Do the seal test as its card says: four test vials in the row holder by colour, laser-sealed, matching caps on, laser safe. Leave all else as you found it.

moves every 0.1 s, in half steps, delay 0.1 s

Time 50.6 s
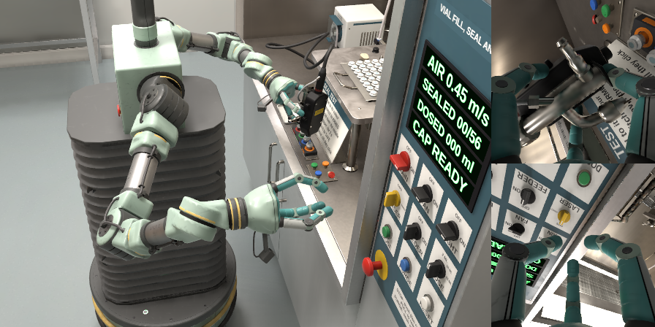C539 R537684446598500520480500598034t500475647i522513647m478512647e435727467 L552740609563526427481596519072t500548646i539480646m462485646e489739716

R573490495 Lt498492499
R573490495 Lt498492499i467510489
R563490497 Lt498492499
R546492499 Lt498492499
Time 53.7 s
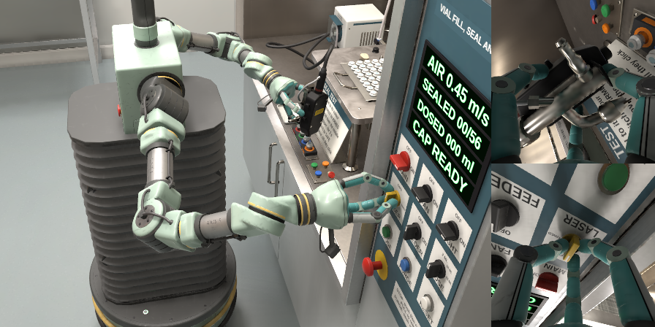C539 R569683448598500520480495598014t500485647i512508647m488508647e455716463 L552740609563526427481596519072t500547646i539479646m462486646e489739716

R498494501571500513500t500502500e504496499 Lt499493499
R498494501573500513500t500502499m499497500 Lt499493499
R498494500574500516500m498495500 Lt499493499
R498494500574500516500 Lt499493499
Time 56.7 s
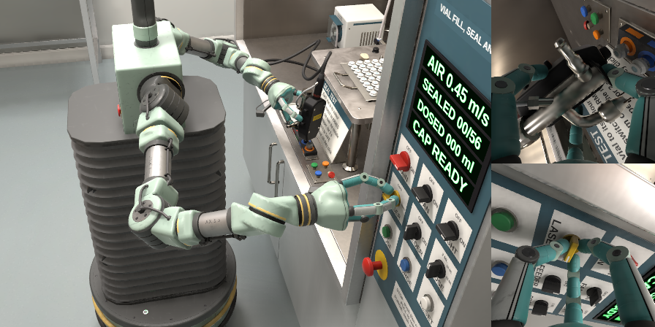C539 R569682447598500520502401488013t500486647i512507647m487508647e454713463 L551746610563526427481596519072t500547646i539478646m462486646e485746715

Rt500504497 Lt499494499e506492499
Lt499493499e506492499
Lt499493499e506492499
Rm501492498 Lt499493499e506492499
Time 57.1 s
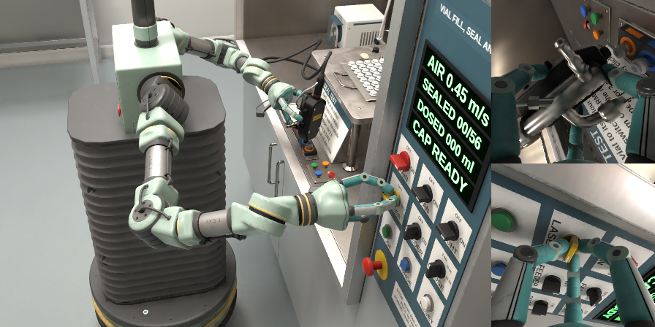C539 R569682447598500520502401488013t500485646i512507647m488508647e454713463 L551746610563526427481596519072t500547646i539478646m462486646e485746715

Rt500505498 L493494502t499493499e503492503
L486494509t499493499e498494508
L483494510t499493499e496496509
Lt499493500e499496506
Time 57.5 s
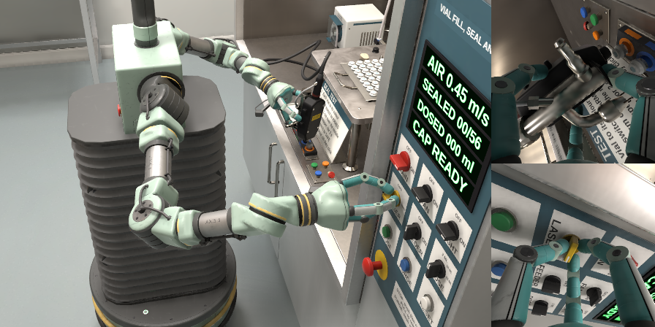C539 R569682447598500520502401488013t500485646i512507647m488508647e454713463 L550746610563526427481596519072t500547646i539478646m462486646e485746716

Rm501491498 L495492503t499493500e504494501
Lt499493499e506492499
Lt498493499i468510490e506492499
Lt498493499e506492501
Lt498493499e506492501
Lt498493499i467510489e506492501
Rt500506498 Lt498493499e506492501
Lt498493499e506492501
Lt498493499i468510490e506492501
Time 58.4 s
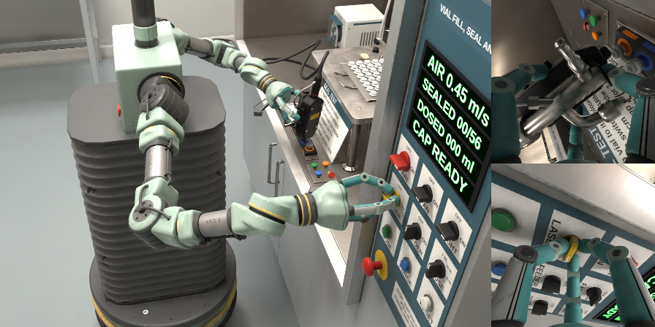C539 R569682447598500520502401488013t500486647i512507647m488508647e454713463 L549746611563526427481596519072t500547646i539478646m462486646e484746716

Lt498493499e506492501
Rm501490497 Lt499493499e506492501
Lt499493499i467510489e506492501
Lt499493499e506492499
Lt499493499e506492499
Lt499493499e506492499
Lt499493499e506492499
Rt500506497 Lt499493499e506492499
Lt499493499e506492501
Lt499493499e506492501
Lt499493499
L495494511t499493499
L491494531t499493499
L489494547t499493499
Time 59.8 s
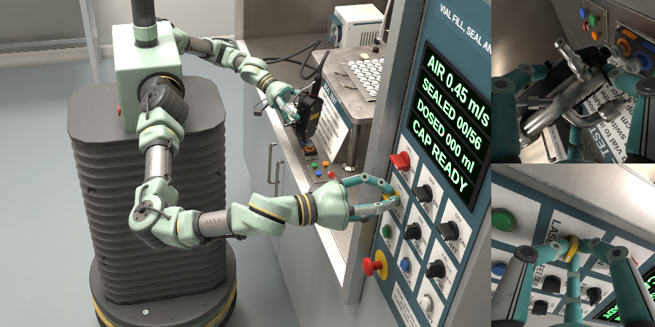C539 R569682447598500520502401488013t500486647i512507647m488508647e454713463 L549746612563526427481596519072t500547646i539478646m462486646e484746717

Rm501489497 L488492549t499493499
L491494537t499493499
Lt499493499
Lt499493499
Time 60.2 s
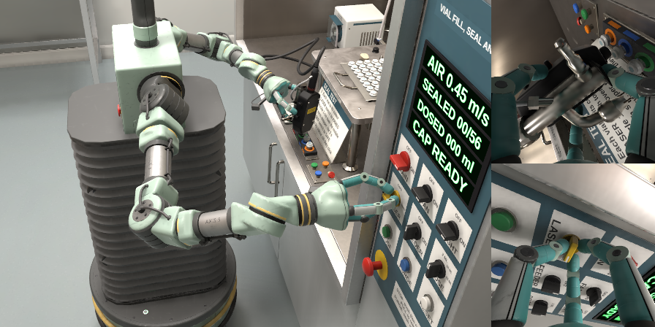C539 R569682447598500520502401489013t500486647i512507647m487507647e454713463 L548746619563526427481596519072t500547646i539478646m462486646e478743724

Lt499493499
Lt499493499
Lt499493499
Lt499493499
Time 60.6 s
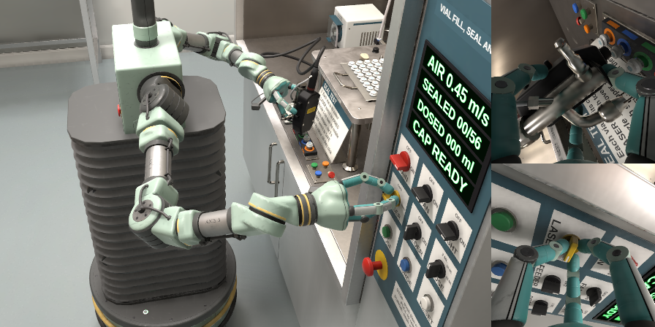C539 R569682447598500520502401488013t500486647i512507647m488507647e454713463 L548746620563526427481596519072t500547646i539478646m462486646e478743724

L496492501t499493499
Lt499493499
Lt499493499
Lt499493499
L494494501t499493499
L486494499t499493499
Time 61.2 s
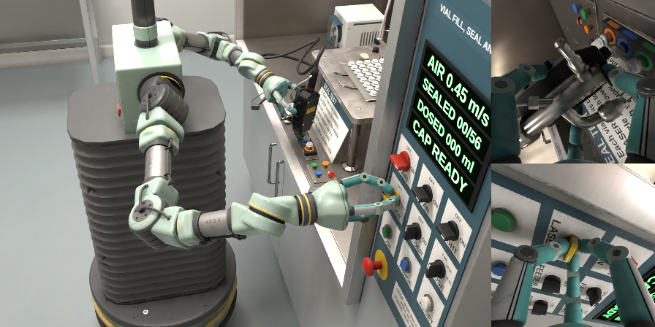C539 R569682447598500520502401488013t500486647i512507647m488507647e454713463 L547746620563526427481596519072t500547646i539478646m462486646e478743724

Rm502489496 L482494498t499493499
Lt499493499
Lt499493499
Rt500507496 L496494501t499493499
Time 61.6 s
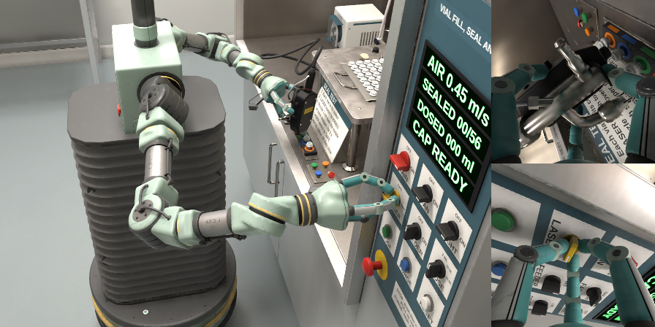C539 R569682447598500520502401488013t500486646i512507647m488507646e454713463 L545746619563526427481596519072t500547646i539478646m462486646e477743724

Lt499493499
Lt499493499
Rt500507497 Lt499493499
Lt499493499
Lt499493499
Rm502489497 Lt499493499m537496489
Lt499493499
Lt499493499
Lt499493499
Lt499493499
Lt499493499
Rm502488497 Lt499493499
Lt499493499
Rt500507497 Lt499493499
Lt499493499
Lt499493499
Lt499493499
Rm502489496 Lt499493499
L495494511t499493499
L491494529t499493499i468510489
Rt500507498 L489494545502500499500t499493499
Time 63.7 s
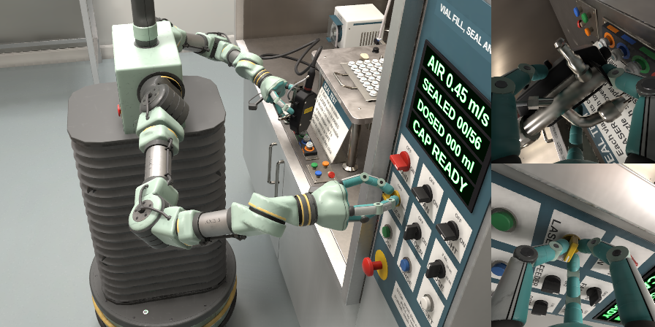C539 R569682447598500520502401488013t500486646i512507647m488507647e454713463 L545746620563526427481596519072t500547646i539478646m462485646e477743724

Rm501488496 L488494549t499493499
L491494539t499493499
L493494521t499493499
Rt500507497 Lt499493499
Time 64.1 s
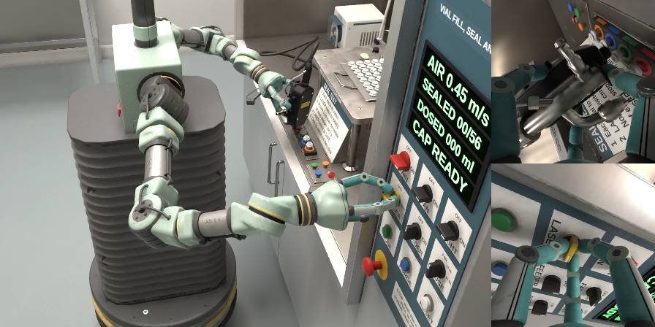C539 R569682447598500520502401489013t500486647i512507647m487507647e454713463 L544746628563526427481596518072t500547646i539478646m462485646e471740731

Lt499493499
Lt499493499
Lt499493499
Rt500507496m502488496 Lt499493499
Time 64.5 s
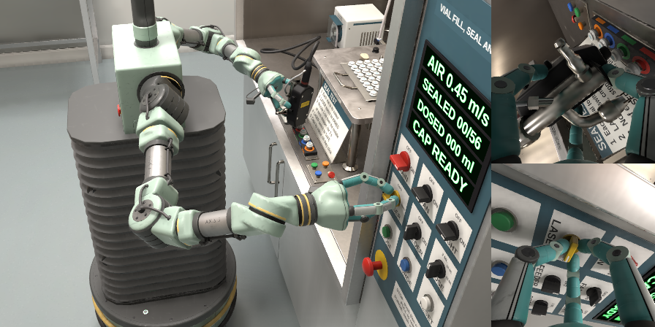C539 R569682447598500520502401488013t500486647i512507647m487507647e454713463 L544746628563526427481596518072t500547646i539478646m462485646e471739731

Lt499493499
Lt499493499
Lt499493499
Lt499493499
L491494496t499493499
L488494491t499493499
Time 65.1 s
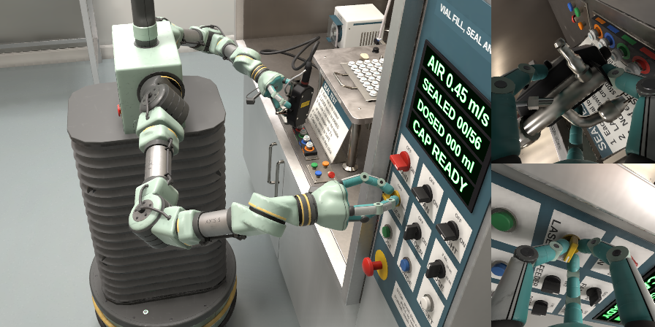C539 R569682447598500520502401489013t500486647i512507647m488507647e454713463 L544746628563526427481596518072t500547646i539478646m462485646e471739731

L488494491t499493499i467510489
L493494496t499493499
Lt499493499
Lt499493499
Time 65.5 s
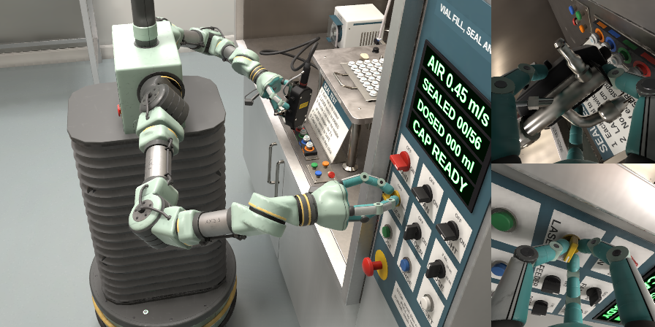C539 R569682447598500520502401489013t500486647i512507647m488507647e454713463 L542746627563526427481596518072t500547646i539478646m462485646e471741730

Lt499493499
Lt499493499
Lt499493499
Lt499493499
Rt500506497 Lt499493499
Lt499493499
Lt499493499
Lt499493499
Lt499493499
Lt499493499
Lt499493499
Lt499493499
Rt500507498 Lt499493499
Lt499493499
Lt499493499
Rm502487496 Lt499493499
Lt499493499
Rt500506497 L497494503t499493499
L493494519t499493499
L489494536t499493499
Rt500506497 L487494546t499493499
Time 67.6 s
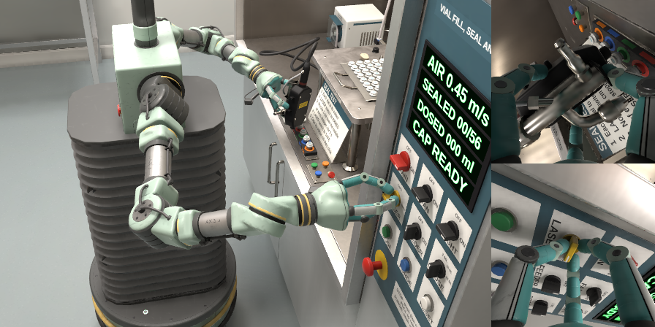C539 R569682447598500520502401488013t500486647i512507647m488507647e454713463 L542746629563526427481596519072t500547646i539478646m462485646e470740731

L487494544t499493499
L493494529t499493499
Lt499493499
L497494503t499493499
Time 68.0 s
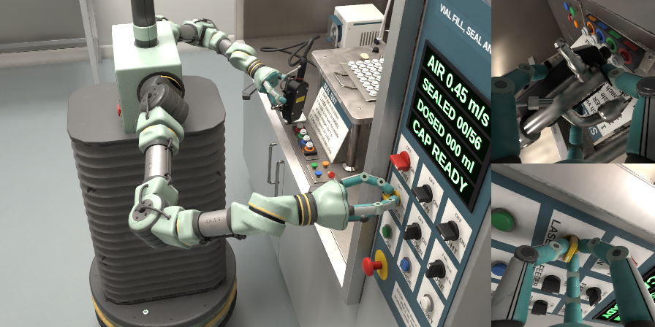C539 R569682447598500520502401489013t500485647i512507647m487507647e454713463 L540746635563526427481596518072t500547646i539478646m462485646e464736736

Lt499493499
Lt499493499
Rt500507496m503488496 Lt499493499
Lt499493499
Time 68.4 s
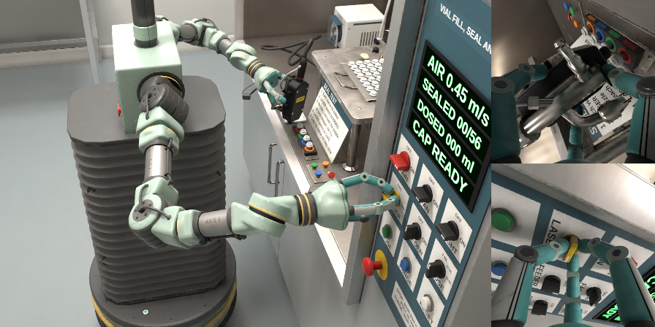C539 R569682447598500520502401489013t500485647i512507647m487507647e454713463 L540746636563526427481596519072t500547646i539478646m462485646e464735737

Lt499493499
Lt499493499
Lt499493499
Rt500507497 L500494502t499493499
L504494507t499493499
L506494510t499493499
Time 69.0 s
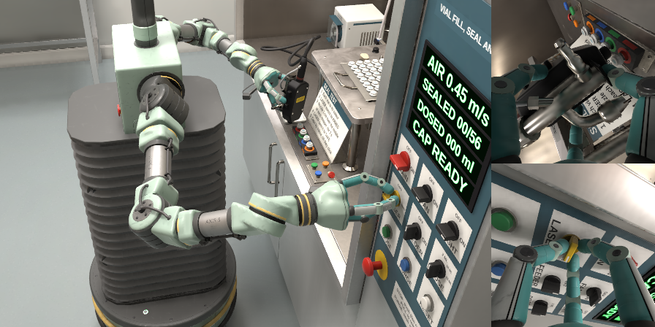C539 R569682447598500520502401489013t500485646i512507647m488507647e454713463 L541746636563526427481596519072t500547646i539478646m462485646e464735737

Lt499493499
Lt499493499
Lt499493499
Lt499493499
Lt499493499
Lt499493499
Rt500507498 Lt499493499
Lt499493499
Lt499493499
Rt500507497 Lt499493499
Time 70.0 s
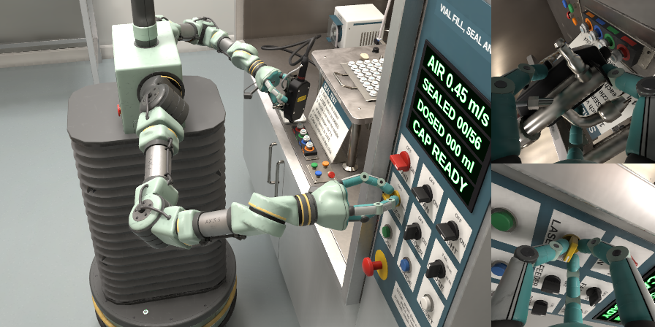C539 R569682447598500520502401489013t500485647i512507647m488507647e454713463 L542746637563526427481596519072t500547646i539478646m462485646e464734737

Lt499493499
Lt499493499
Lt499493499
Lt499493499
Lt499493499
Lt499493499
Rt500507496 Lt499493499
Lt499493499
Lt499493499
Lt499493499
Lt499493499
L498486501t499493499
L498470501t499493499
Rt500507497 L498466501t499493499
L496474501t499493499
Lt499494499
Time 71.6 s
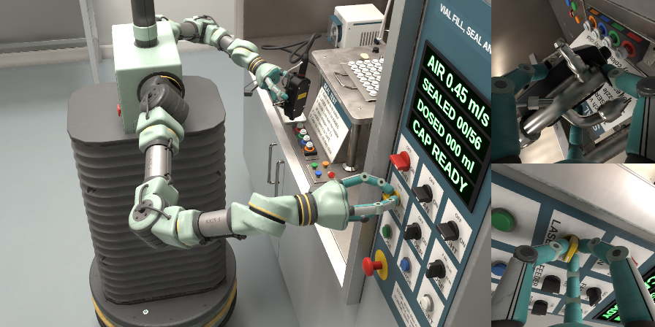C539 R569682447598500520502401489013t500485647i512507647m488507647e454713463 L542743637563526427481596518072t500547646i539478646m462485646e465732738

Lt499493499
Lt499493499
Lt499493499
L498494500t499493499
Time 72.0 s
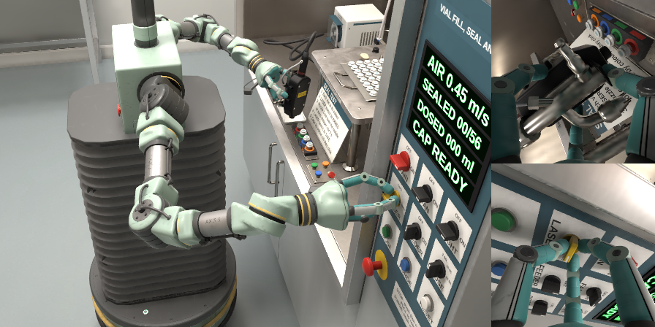C539 R569682447598500520502401489013t500485647i512507647m488507647e454713463 L542742637563526427481596519072t500547646i539478646m462485646e465732738

L506496499506500491500t499493499
L515498497510500484500t499493499
L522502495512502476500t499493499i468510489
L524502495512502474500t499493499
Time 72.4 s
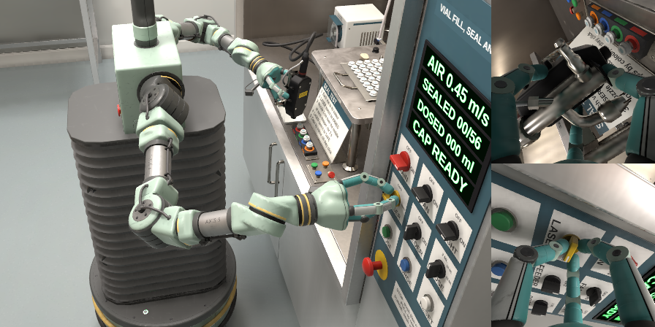C539 R569682447598500520502401489013t500485647i512507647m488507647e454713463 L543742637564526428485597521072t500547646i539478646m462485646e465733737

L517500496511502480500t499493499
Rm503488495 Lt499493500
Lt499493500
Lt499493499
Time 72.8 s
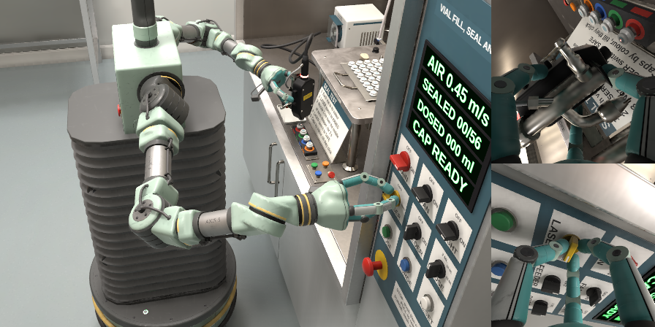C539 R569682447598500520502401489013t500485647i512507647m488507647e454713463 L547743636566522429496597525072t500547646i539478646m462485646e467736735

Lt498493499
Lt498493499
Rm503488496 Lt499493499
L495496503t499493499
L491502504t499493499
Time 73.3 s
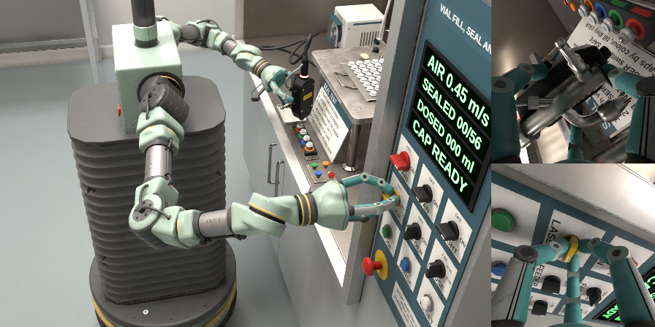C539 R569682447598500520502401489013t500485647i512507647m488507646e454713463 L547743636566522429496597526072t500547646i539478646m462485646e467736735

L491508504t499493499
L491510502t499493499
L496508501t499493499
Lt499493499
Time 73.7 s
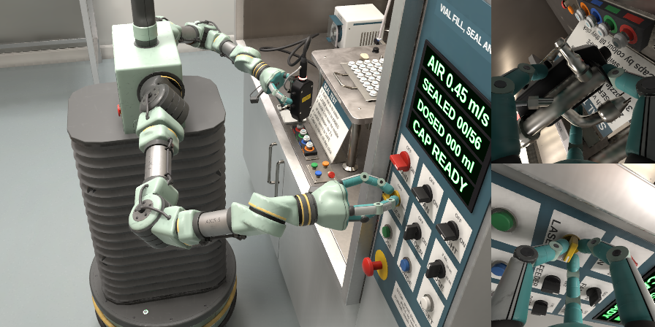C539 R569682447598500520502401489013t500485647i512507647m488507646e454713463 L546745636566522429496597526072t500547646i539478646m462485646e466737735

Lt499493499
L496494501502500499500t499493499
Lt499493499
Lt499493499
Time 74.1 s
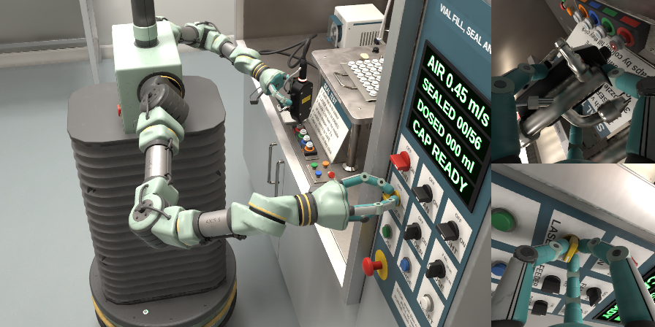C539 R569682447598500520502401489013t500485647i512507647m488507646e454713463 L546746636567522429496597526072t500547646i539478646m462485646e465738735

Lt499493499
Lt499494499
Lt499494499
Lt499493500
Rt500507497 L500494500t499493500
Rt500507498 Lt499493500i467509490
L500494500t499493499
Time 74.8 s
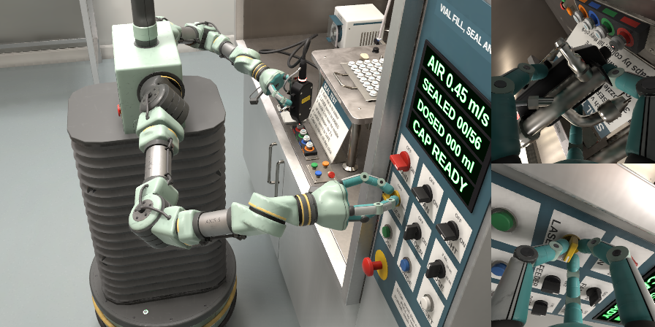C539 R569682447598500520502401489013t500485647i512507647m488507646e454713463 L546746636567522429496597526072t500547646i539479646m462485646e465738735

Lt499493499
Rt500507497m503488496 Lt499493499
Lt499493499
Lt499493499
L498492500t499493499
Lt499493499
Lt499493499
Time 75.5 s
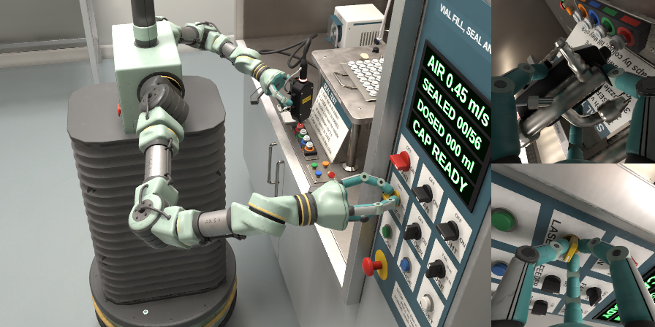C539 R569682447598500520502401489013t500486647i512507647m487507647e454713463 L547747636567522429496597526072t500547646i539479646m462485646e466738735

Rm504488496 Lt499493499
Rt500507496 Lt499493499
Lt499493499
Lt499493499
Lt499493499
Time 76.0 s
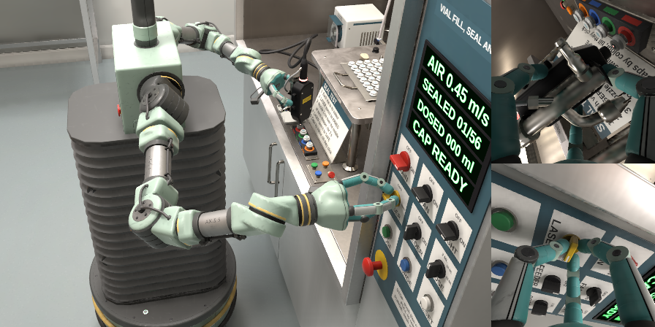C539 R569682447598500520502401489013t500486647i512507647m488507647e454713463 L547746636567522429496597526072t500547646i539479646m462485646e466738735

Lt499493499
Rt500507497m503488496 Lt499493499
L498494500t499493499
L500494484t499493499
L504494466t499493499
L505494454t499493499
L504494456t499493500
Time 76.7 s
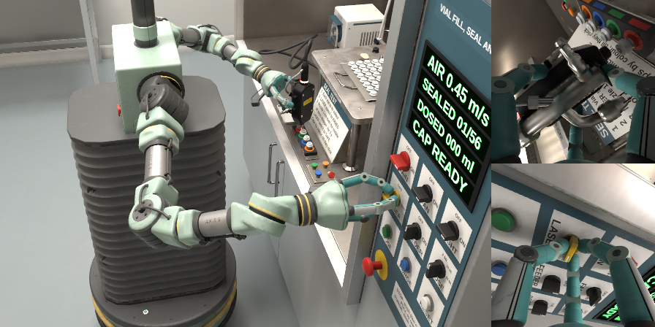C539 R569682447598500520502401489013t500485647i512507647m488507647e454713463 L547746633567522429496597526072t500547646i539479646m462485646e468739733

L501494471t499493500
Lt499493499
Rm503488495 Lt499493499
Lt499493499
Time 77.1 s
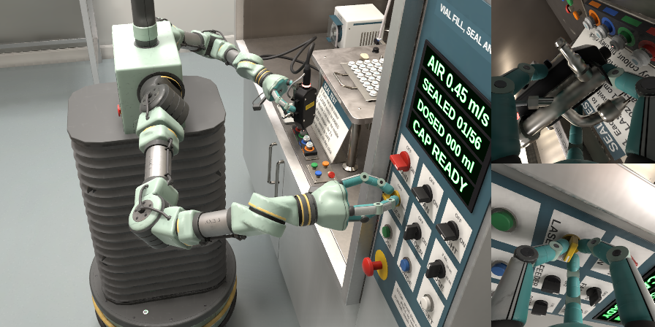C539 R569682447598500520502401488013t500485647i512507647m488507647e454713463 L548746627567522429496597526072t500547647i539479646m462485646e472743728

Lt499493499
Lt499493499
Lt499493499
Lt499493499
